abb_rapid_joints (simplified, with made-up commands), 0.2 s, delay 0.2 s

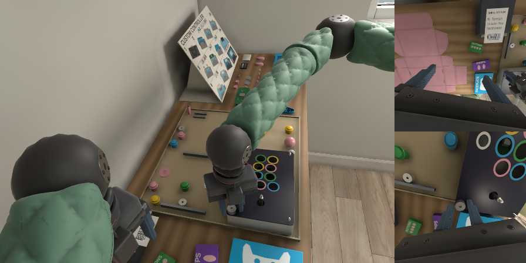R joints 91 17 -94 101 -90 86 132, 697 130 870, 0 0 -100, -74 -67 0, 31. L joints 106 62 -94 105 100 -98 43, 741 394 1043, 0 0 -100, 0 -100 0, 110. Torso joints 556. Base. Camera 514 461 1447, 46 -61 -65, -84 -52 -11
T_ROB_R: MoveAbsJ [91.5,17.1,-93.8,101.2,-89.9,86.1,132.1], v10, fine, tool0;
T_ROB_R: g_MoveTo 31.4;
T_ROB_L: MoveAbsJ [106.0,62.0,-93.6,104.9,99.6,-98.0,43.5], v10, fine, tool0;
T_ROB_L: g_MoveTo 110.0;
Set_torso [555.5];
Set_base [0.0,0.0,0.0];

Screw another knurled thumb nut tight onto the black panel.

T_ROB_R: MoveAbsJ [91.6,17.0,-93.8,100.9,-89.6,86.3,81.7], v10, fine, tool0;
T_ROB_L: MoveAbsJ [106.1,61.9,-93.5,104.9,99.7,-98.1,43.4], v10, fine, tool0;
Set_torso [553.7];
Set_base [0.1,0.0,0.0];
